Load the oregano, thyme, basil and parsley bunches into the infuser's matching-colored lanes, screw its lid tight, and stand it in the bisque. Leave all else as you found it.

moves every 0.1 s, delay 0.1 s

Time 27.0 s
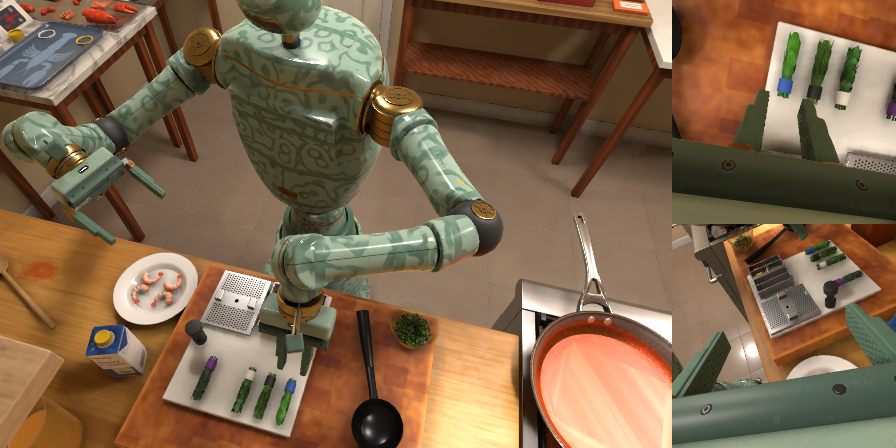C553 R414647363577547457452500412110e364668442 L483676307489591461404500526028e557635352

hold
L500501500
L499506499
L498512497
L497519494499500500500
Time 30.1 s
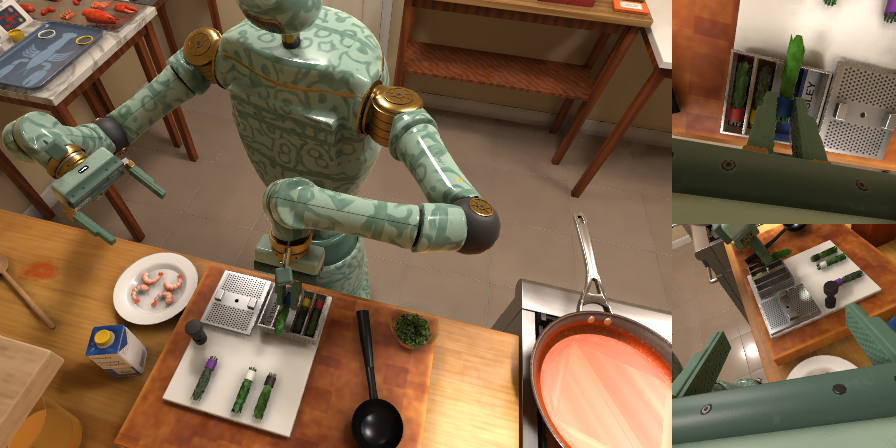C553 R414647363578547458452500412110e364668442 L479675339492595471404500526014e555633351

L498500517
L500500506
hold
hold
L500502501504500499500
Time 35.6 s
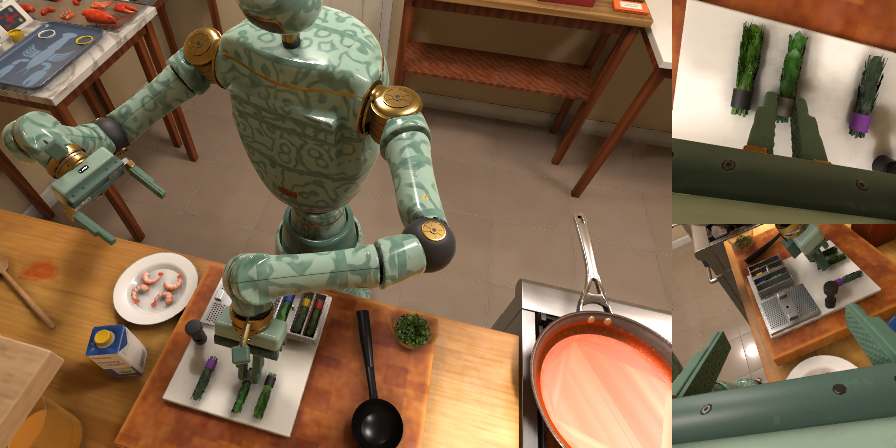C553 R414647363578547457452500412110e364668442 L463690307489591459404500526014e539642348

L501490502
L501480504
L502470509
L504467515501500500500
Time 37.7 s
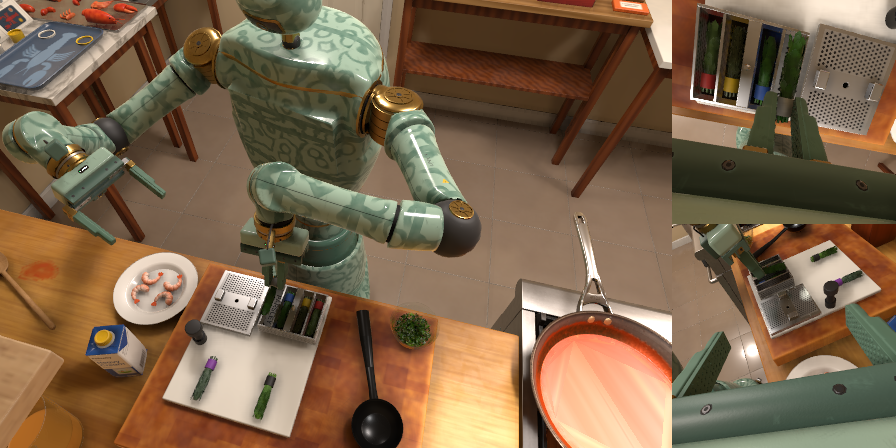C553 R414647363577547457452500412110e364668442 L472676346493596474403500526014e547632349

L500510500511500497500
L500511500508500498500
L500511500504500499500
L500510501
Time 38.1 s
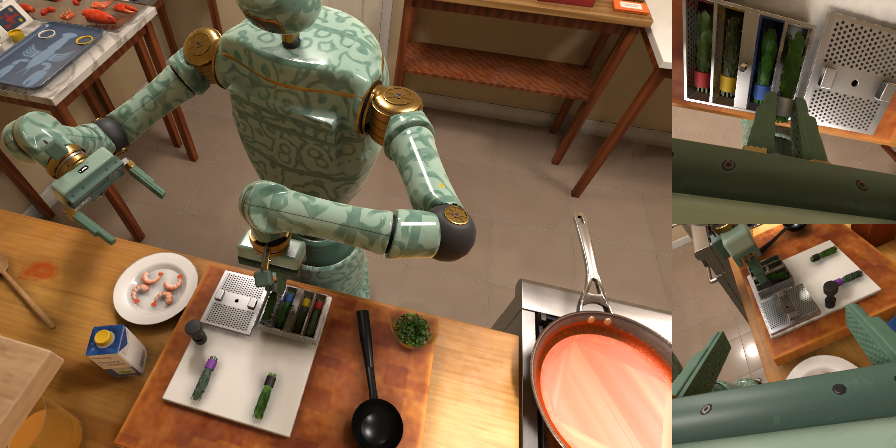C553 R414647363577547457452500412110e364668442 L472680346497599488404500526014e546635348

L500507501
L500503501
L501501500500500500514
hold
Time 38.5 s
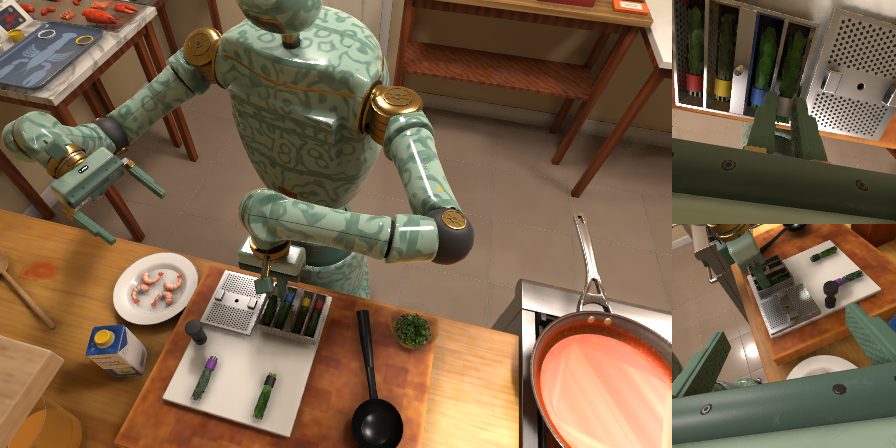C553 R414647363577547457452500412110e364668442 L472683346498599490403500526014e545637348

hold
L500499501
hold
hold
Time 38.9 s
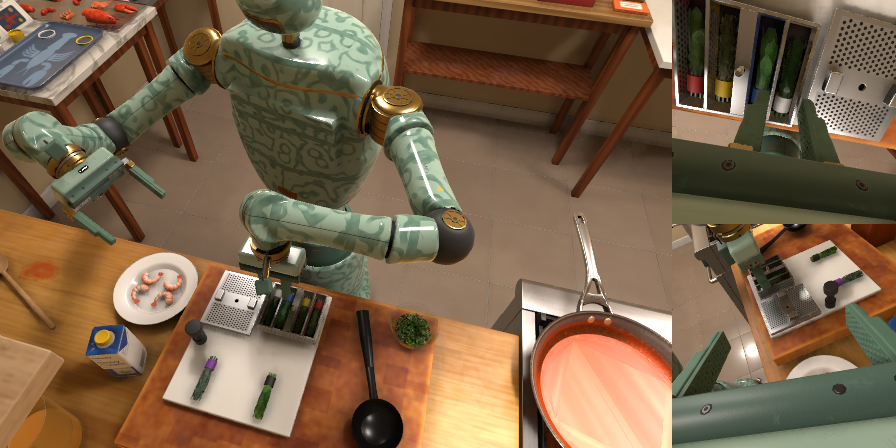C553 R414647363578547457452500412110e364668442 L472683346498599490403500526028e546637348

hold
L500491501
L498482501499500500540
L490476502497500501540
L481475503493500502540
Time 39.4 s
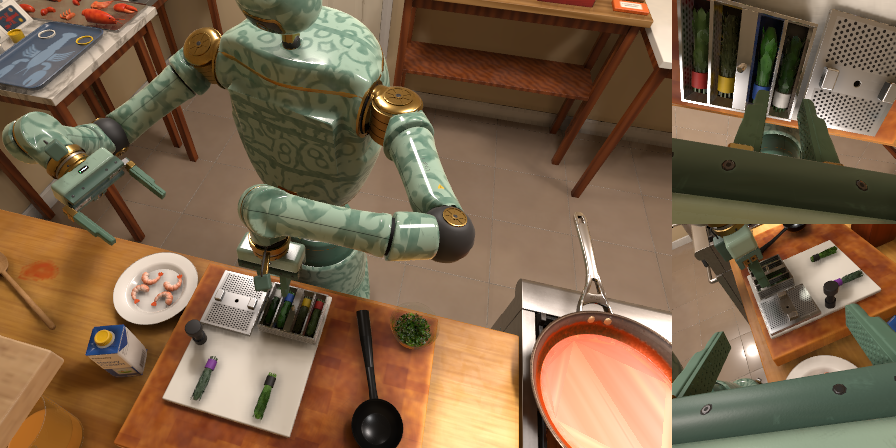C553 R414647363578547457452500412110e364668442 L472680346498599489403500526034e545635348

L471482505489500502531
L464491506487500503500
L467496506488500503500
L475498505491500502500
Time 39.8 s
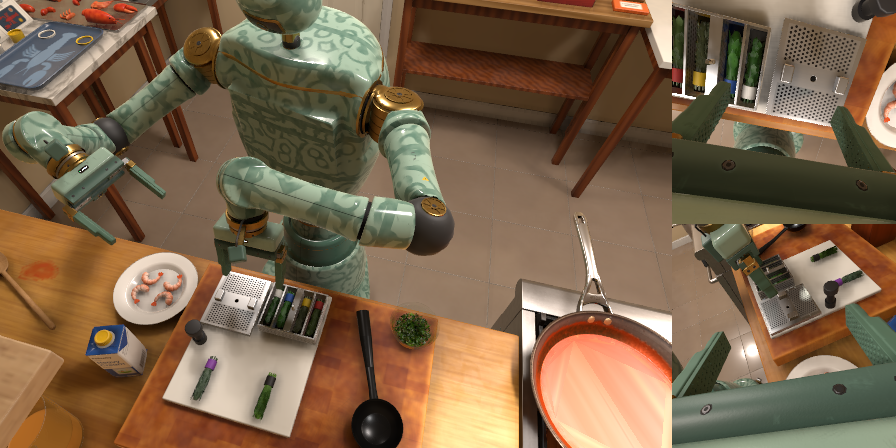C553 R414647363578547457452500412110e364668442 L460672348494597475403501526096e534629348

L487498503495500502500
hold
hold
L501500500
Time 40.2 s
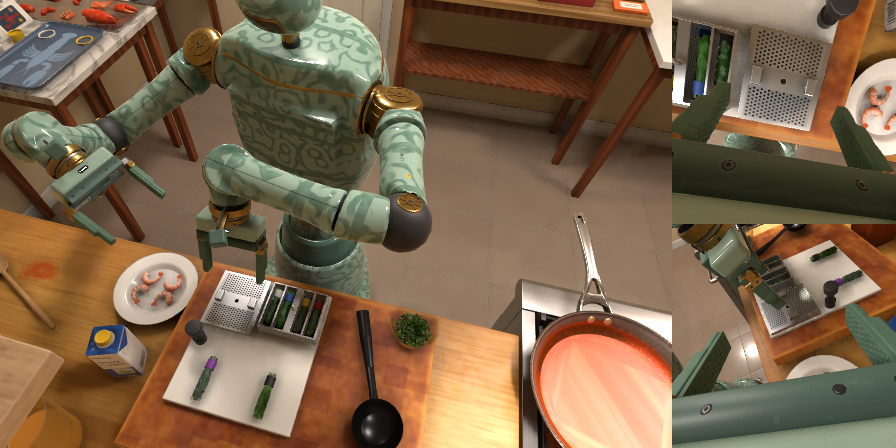C553 R414647363578547457452500412110e364667442 L453672349492594467403501526096e527628348

L500501500
L500507498
L499514496
L499522494
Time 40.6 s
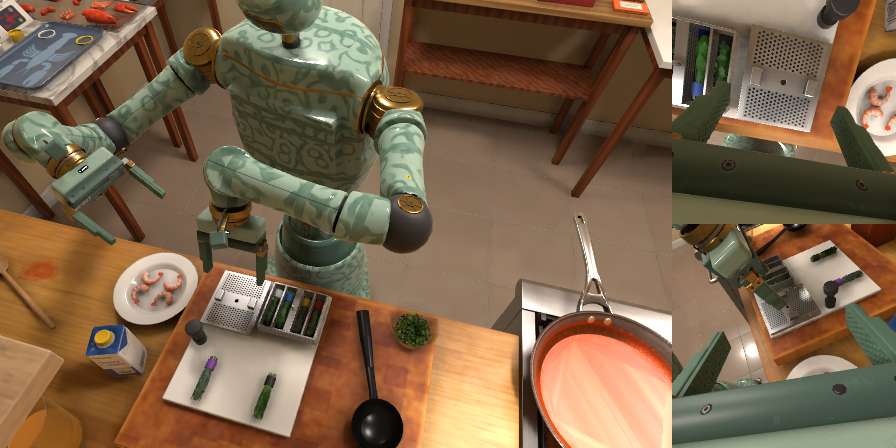C553 R414647363578547457452500412110e364667442 L453673349492594467403501526096e527629348

L498526493
L498524494
L499519495e501516499
L499514497
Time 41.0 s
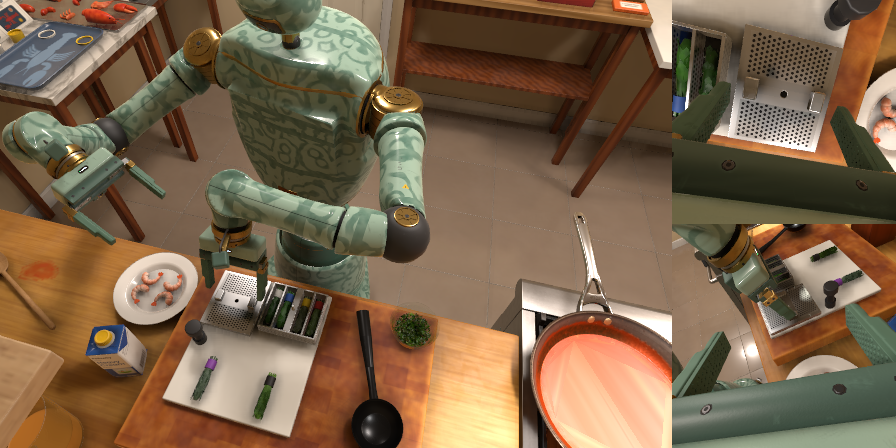C553 R414647363577547457452500412110e364668442 L452683346492594467403501526096e527635347

L500509498
L500504499
hold
hold
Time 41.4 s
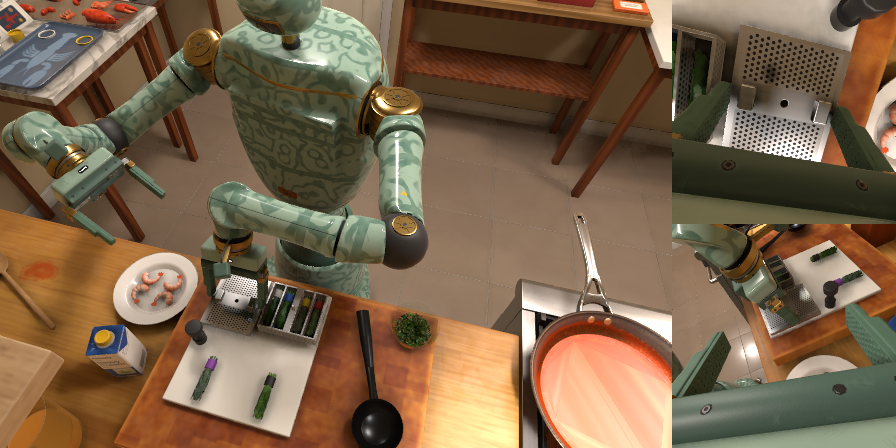C553 R414647363577547457452500412110e364668442 L452688344492594467403501526096e527639347

L500499501500500500480
hold
hold
hold
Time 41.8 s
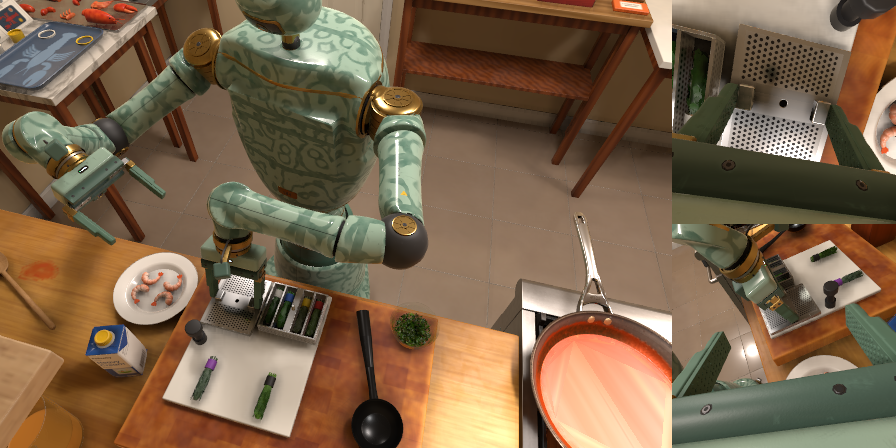C553 R414647363578547457452500412110e364668442 L452688345492594467403501526083e527639347

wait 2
L502491500499500500490
L503480500
L504470500500501500500
L506466499501504500500
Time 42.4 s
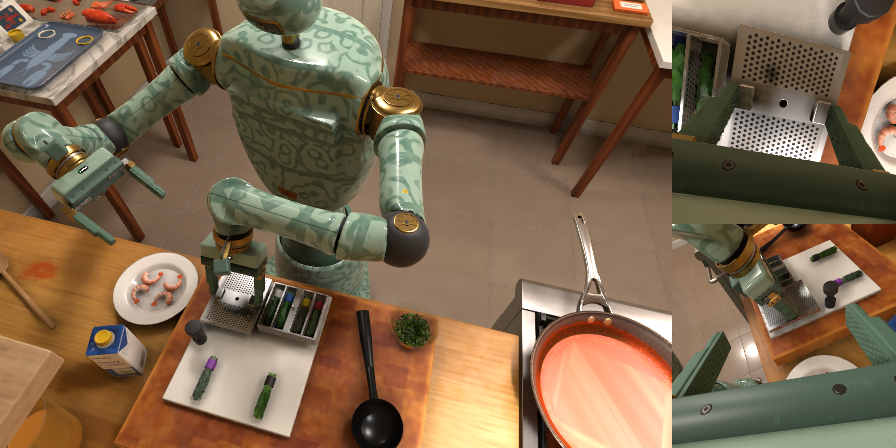C553 R414647363578547457452500412110e364668442 L452684344492594466403501526083e528636347

L508474498500510500500
L510486497500515500500
L512494496500520500500
L513498496500524500500
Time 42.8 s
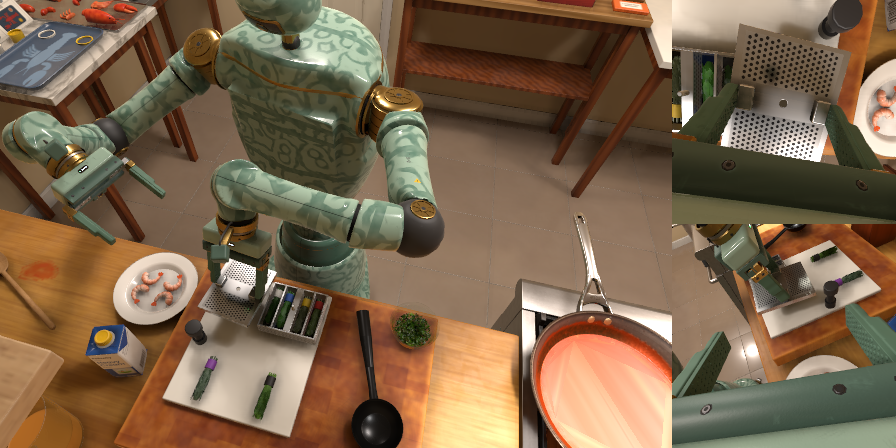C553 R414647363578547457452500412110e364668442 L456673343488594468408501539083e533630347

L515500496500527500500
L516500496500529500500
L517500496500531500500
L517500497500531500500
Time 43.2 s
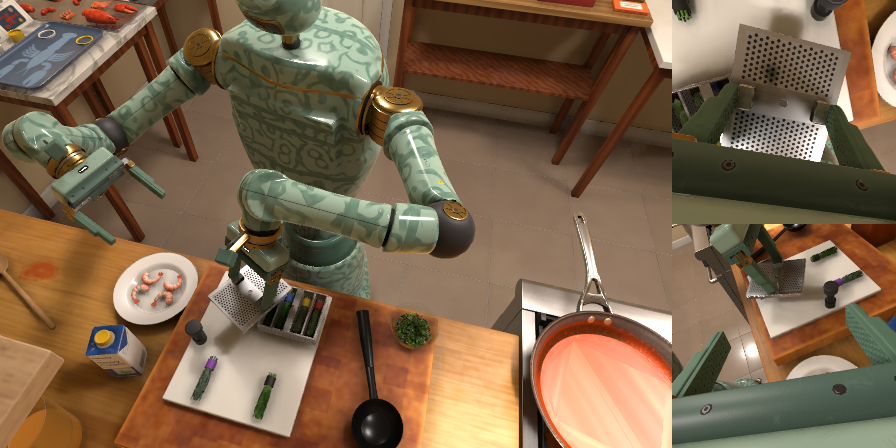C553 R414647363578547457452500412110e364668442 L462673342476594476431501572083e546633349

L518500497500530500500
L518500496500530500500
L518501497500531500500
L518501497500531500500
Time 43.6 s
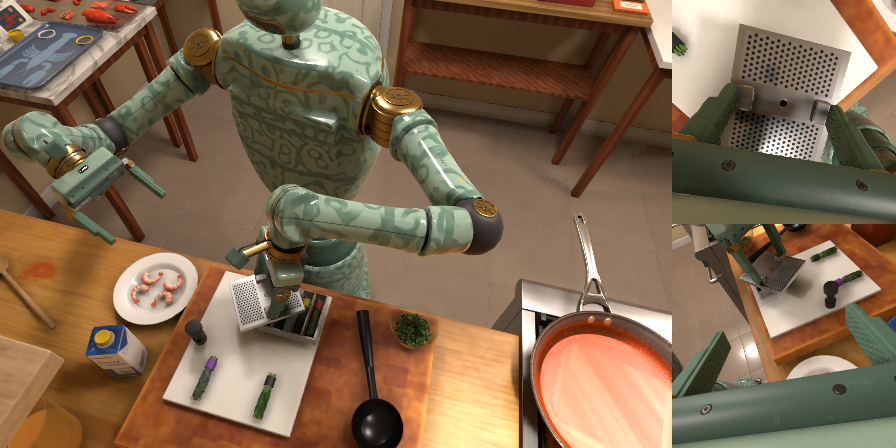C553 R414647363578547457452500412110e364668442 L469674340468594489471501596083e558634352

L519502496500529500500
L520504496500527500500
L517505497500520500500
L512504498500513500500
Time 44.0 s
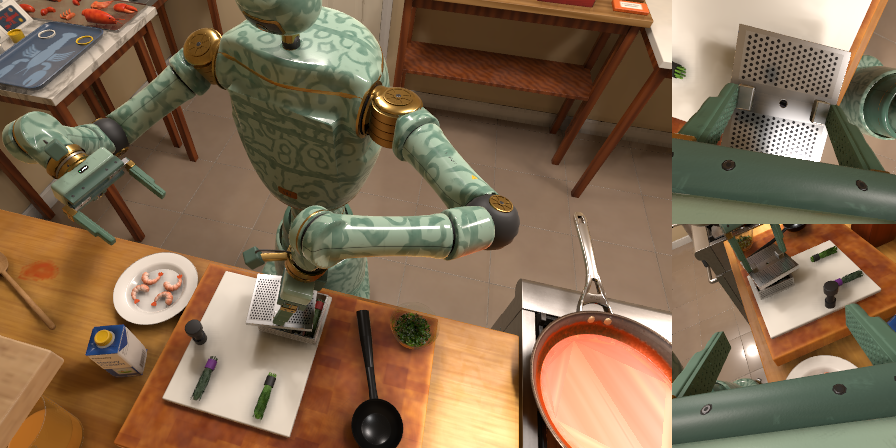C553 R414647363578547457452500412110e364668442 L478675338467594505515500599083e565635355

L506502500500506499500
L502500500
hold
hold
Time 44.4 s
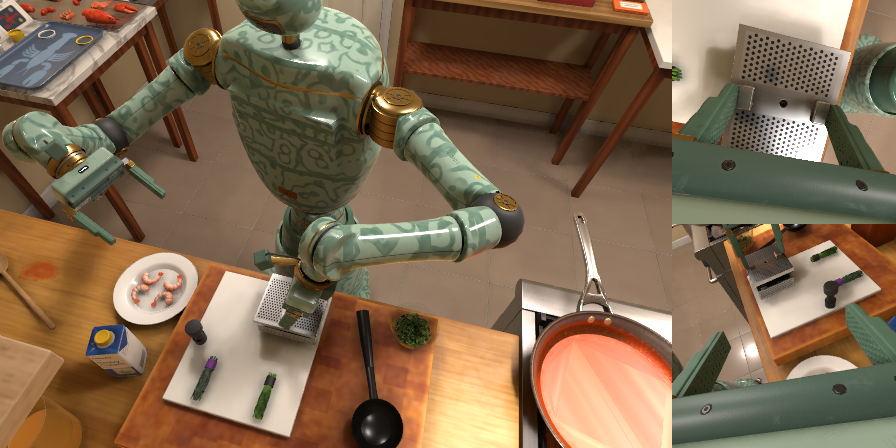C553 R414647363578547457452500412110e364668442 L481676338468594509526500597083e567635356

L500501501
L500503502
L499504502
L499504501
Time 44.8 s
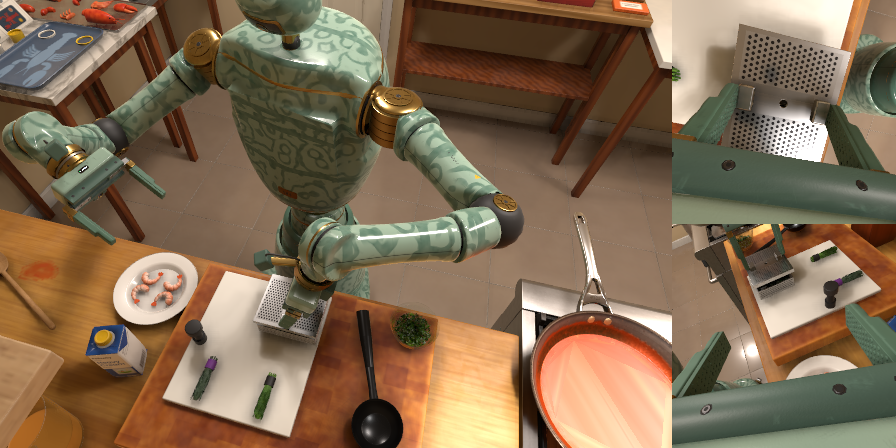C553 R414647363578547457452500412110e364668442 L481677338468594508526500597083e567636356

L500504501
L500503501
hold
L500501500
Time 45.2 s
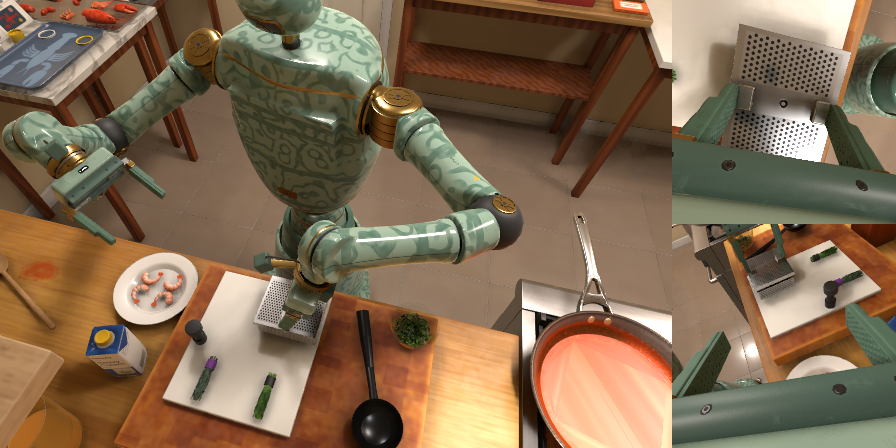C553 R414647363577547457452500412110e364668442 L481679338468594509526500597083e567637356

hold
L501500500
L501500501
hold
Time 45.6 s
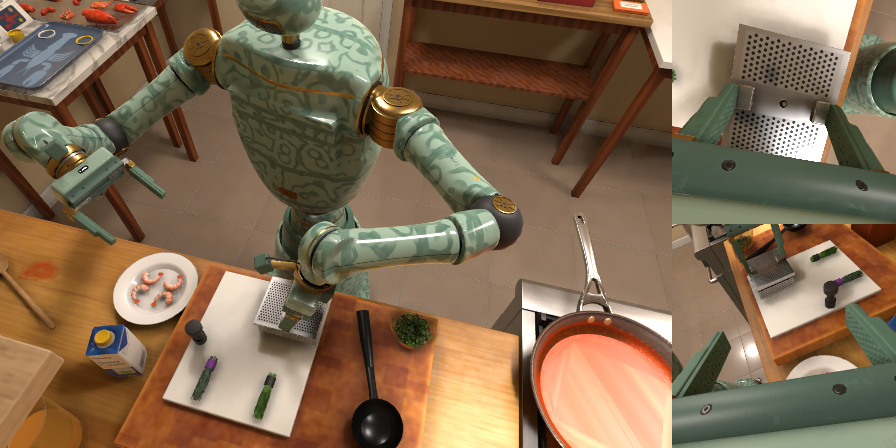C553 R414647363578547457452500412110e364668442 L481679338468594509526500597083e567637356

L500500501
L500501501
L500502501
L500502500
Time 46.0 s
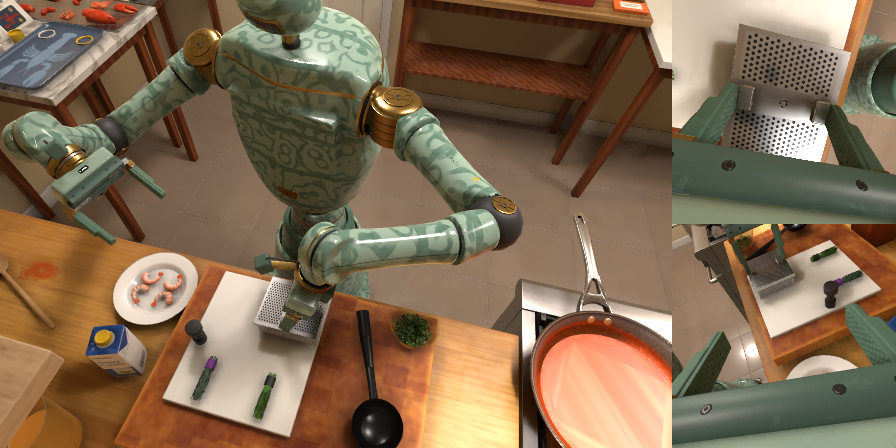C553 R414647363578547457452500412110e364668442 L481680338468594508526500597083e567637356

L501503500
L501504501
L500504501
L500504500
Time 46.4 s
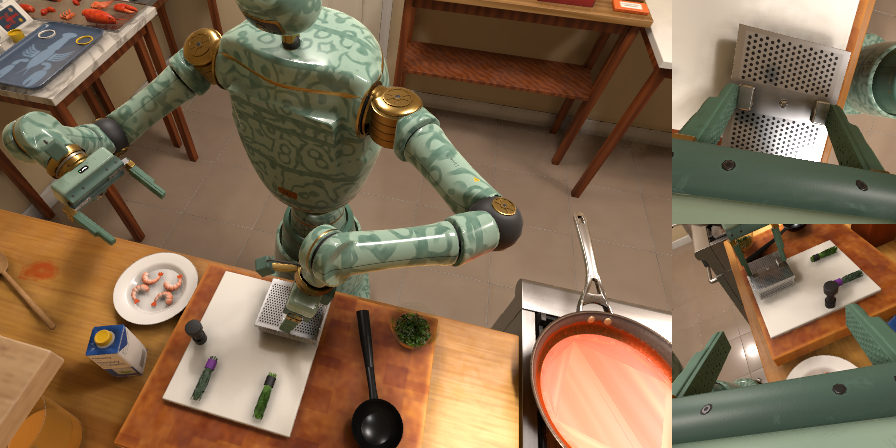C553 R414647363578547457452500412110e364668442 L481682338468594509526500597083e567638356

hold
hold
hold
L500500501500500500513
hold
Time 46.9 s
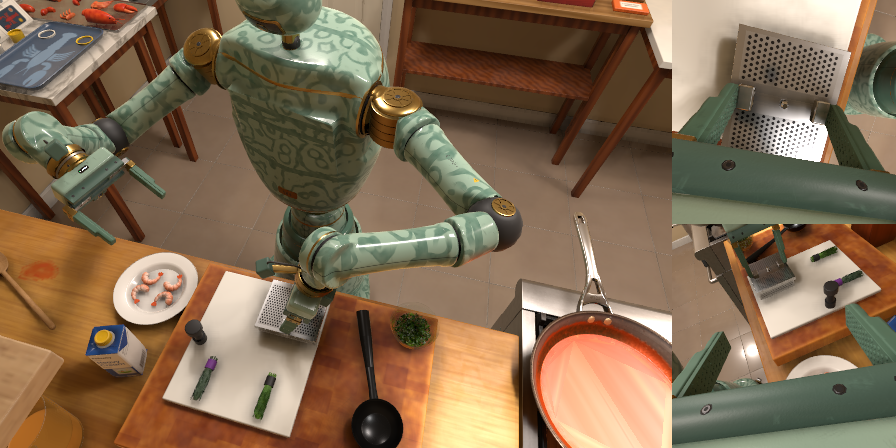C553 R414647363578547457452500412110e364668442 L481683338468594509526500597083e567638356

hold
hold
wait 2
L500489501
L500479501
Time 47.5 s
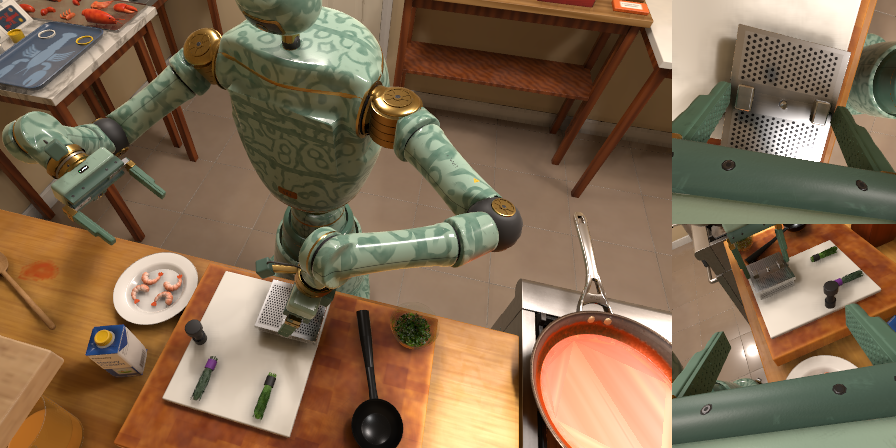C553 R414647363578547457452500412110e364668442 L481682338468594509526500597096e567638356

L499472500501496500500
L497471499502492499500
L495479499503488498500
L493489498504485498500
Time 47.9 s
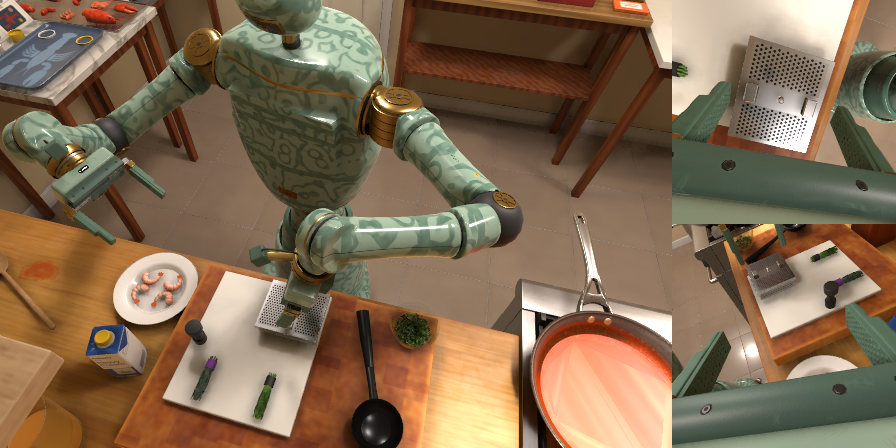C553 R414647363577547457452500412110e364668442 L480671338468594508518498598096e566634355

L493494498504483498500
L493496498504481498500
L490498497506476497500
L487498496507469496500
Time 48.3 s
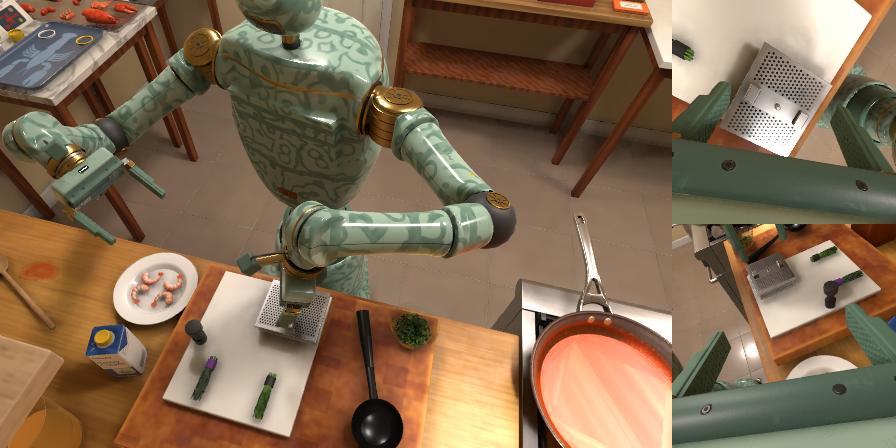C553 R414647363577547457452500412110e364668442 L476669337469595505490491599096e562633354

L484498496509461495500
L482498495511455494500
L481498495512452494500
L481498495511452494500
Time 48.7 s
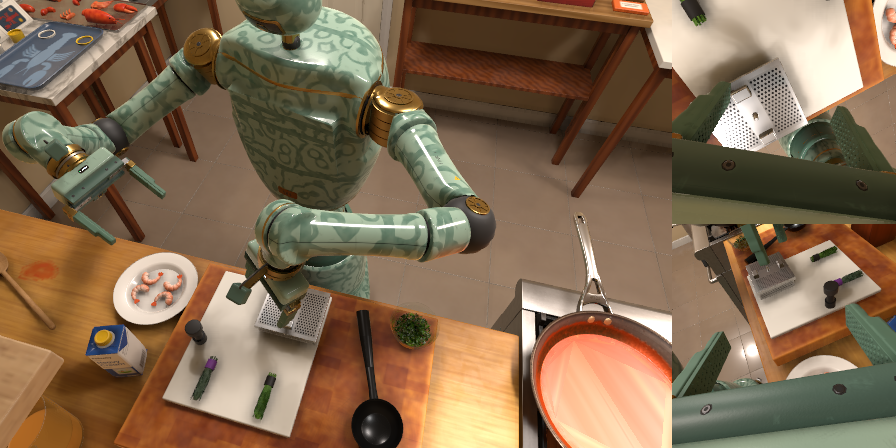C553 R414647363577547457452500412110e364668442 L469668334475597502434481573096e553632350

L481498495510452494500
L481498495510452495500
L481499495509452495500
L480500495508451495500
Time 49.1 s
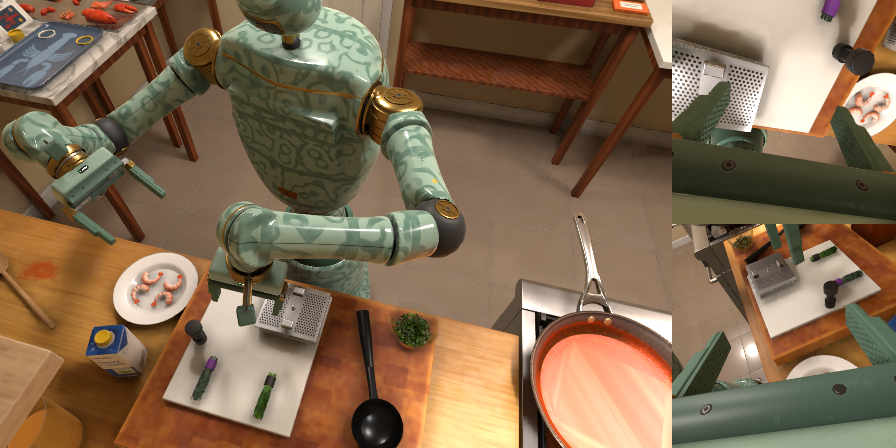C553 R414647363577547457452500412110e364668442 L461667332482598502402482506096e541631348

L480500495506451496500
L481501495505451496460
L481502495504450496500
L481502495503450496500
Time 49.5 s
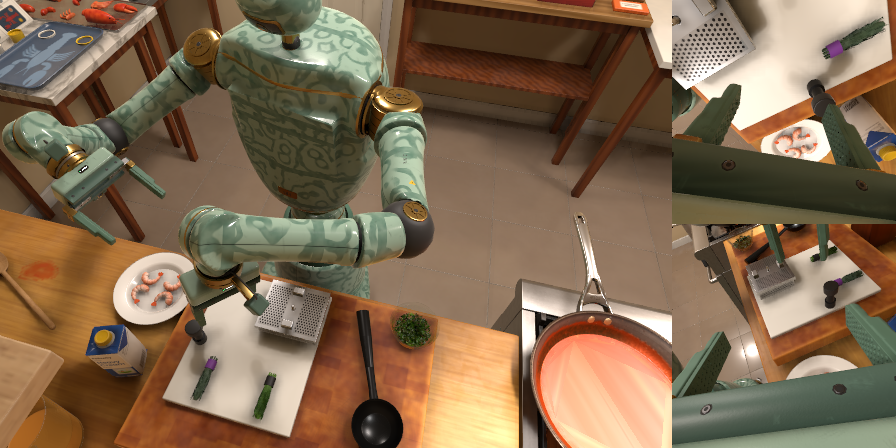C553 R414647363577547457452500412110e364668442 L452668329488599500424491436062e528631347

L481502495503451496500
L481502495503451496500
L481502495503451496500
L482502496502452496500
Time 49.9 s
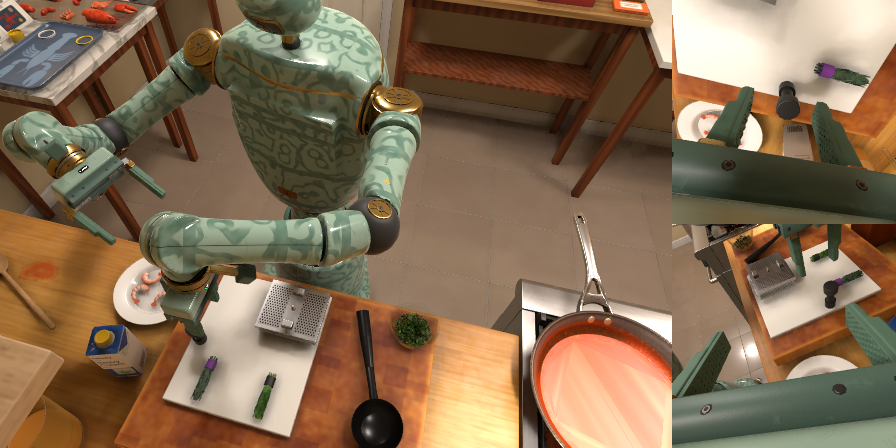C553 R414647363577547457452500412110e364668442 L444669327496600498488497401056e515631349

L485501497502460497500
L489500498501471498500
L494500498500484499500
L498500500500495500500
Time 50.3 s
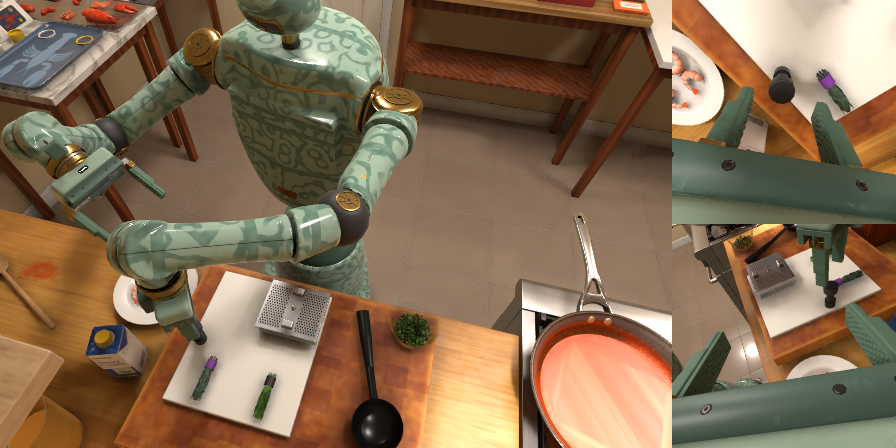C553 R414647363577547457452500412110e364668442 L438670325501600499540499409056e503631353

hold
hold
L501507501
L500516501
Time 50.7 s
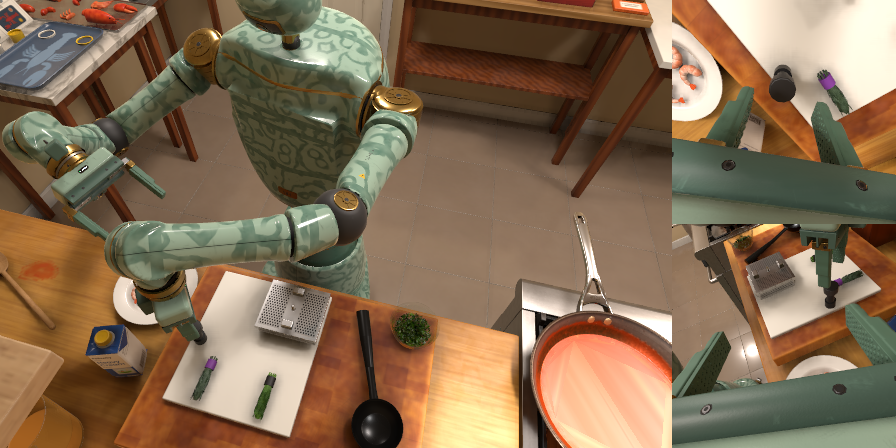C553 R414647363578547457452500412110e364668442 L437670325501600499542499409056e502631353

L500520501
L501520501
L501516500
L501511500
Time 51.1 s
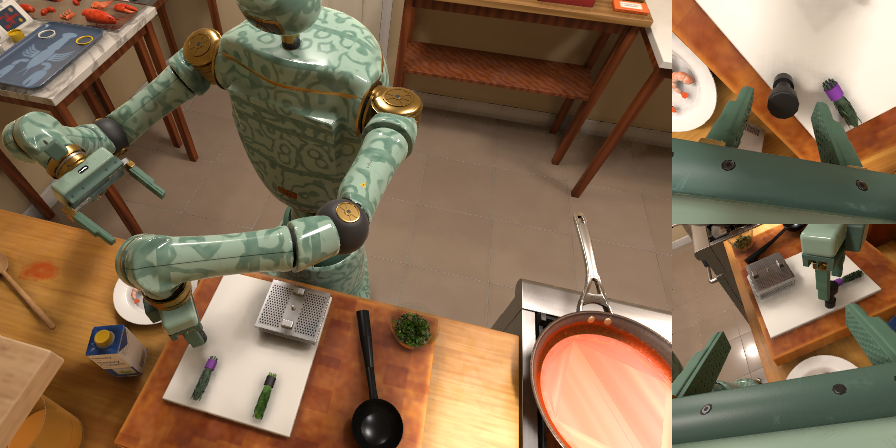C553 R414647363578547457452500412110e364668442 L437679325501600500542499409056e503636352

L500505501
hold
hold
L501499500500500500460
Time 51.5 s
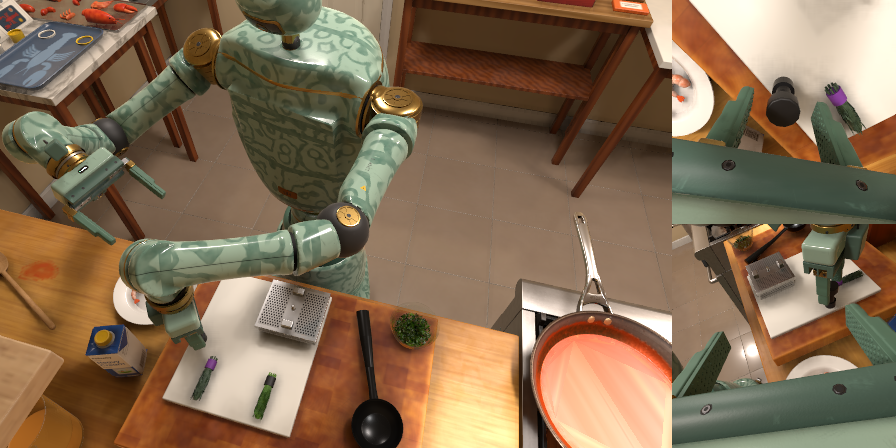C553 R414647363578547457452500412110e364668442 L437681325501600499542499409056e503638352

L501499500500500500460
L500499500500500500462
hold
hold
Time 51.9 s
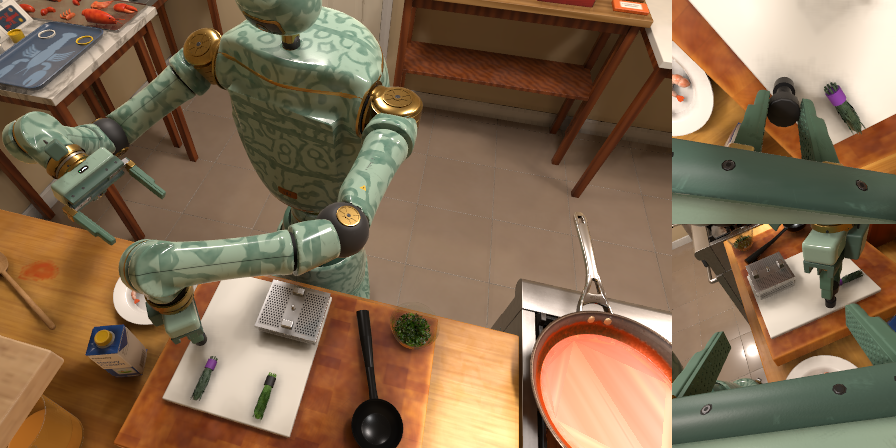C553 R414647363578547457452500412110e364668442 L437681325501600500542499409028e503638352

L501500501
hold
hold
hold
L500487500
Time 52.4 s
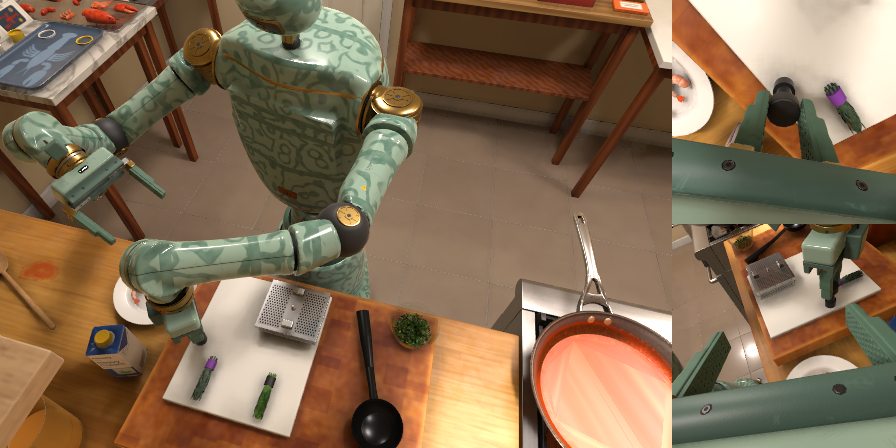C553 R414647363578547457452500412110e364668442 L437681325501600500542499409028e503638352

L502474501
L509465504
L519464507
L534477510
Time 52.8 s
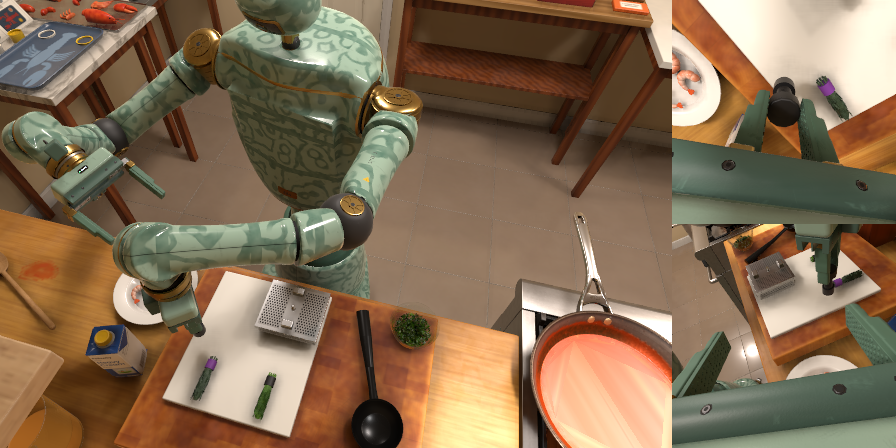C553 R414647363578547457452500412110e364668442 L440669326501600499542499409028e505632352

R502501500 L546493513
R509506496500499500500 L551501514
R517513492500497499500 L552502515
R526521488499495498500 L552502515
